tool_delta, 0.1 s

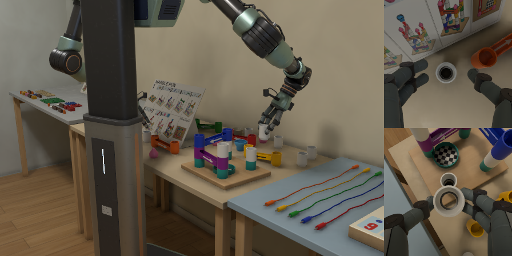R 273 389 1415, -49 87 -8, -15 1 99, 32, tips 0 -24 145, 12 24 147, -12 25 146. L -225 470 1824, 49 87 8, 15 0 -99, 57, tips 0 38 145, 12 -37 147, -12 -36 146. Base. Camera 566, 0 26 96, 100 1 0

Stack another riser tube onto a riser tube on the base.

R505500506500500500485t500511497i500491498m500491498 L500500500500500500501t500501500i500500500m500500500 B500500500
